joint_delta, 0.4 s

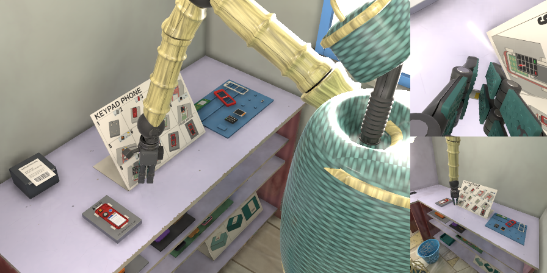R joints 124 9 6 111 -47 -9 14, 698 -219 67, 13 5 -99, 46 -89 1, 13. Torso joints 742. Camera 111 826 1264, 26 -71 -65, -94 -34 1

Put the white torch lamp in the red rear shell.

R450530627415443385334496
